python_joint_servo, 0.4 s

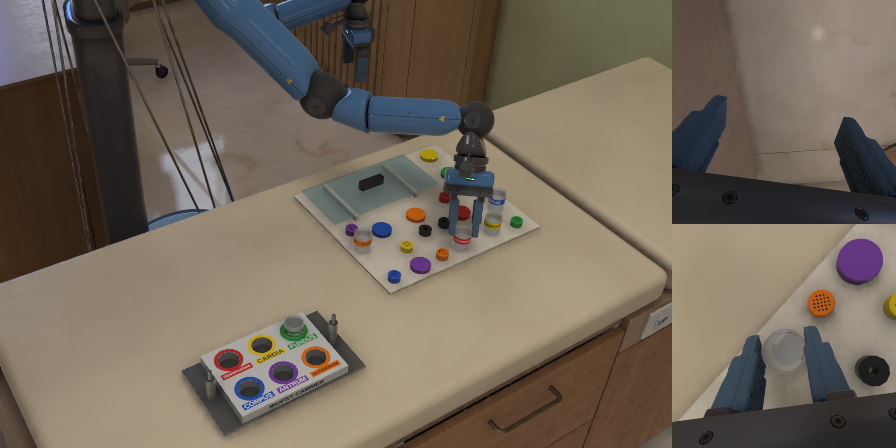R joints 35 42 57 -29 -92 -105, 520 -652 832, -19 -46 -87, -92 39 0, 35. L joints -18 22 93 0 -115 18, 529 67 816, 0 0 -100, 0 100 0, 94. Torso joints 598. Base. Camera -171 -1821 1925, 26 73 -63, 95 -30 4
right.servo_j([0.605, 0.725, 0.996, -0.511, -1.600, -1.827])
right.gripper.move(0.035)
left.servo_j([-0.319, 0.382, 1.622, 0.000, -2.004, 0.319])
left.gripper.move(0.094)
torso.move(0.598)
base.move(0.000, 0.000, 0.000)

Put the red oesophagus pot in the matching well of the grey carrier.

right.servo_j([0.680, 0.640, 1.244, -0.505, -1.707, -1.970])
right.gripper.move(0.031)
left.servo_j([-0.320, 0.381, 1.624, -0.001, -2.005, 0.319])
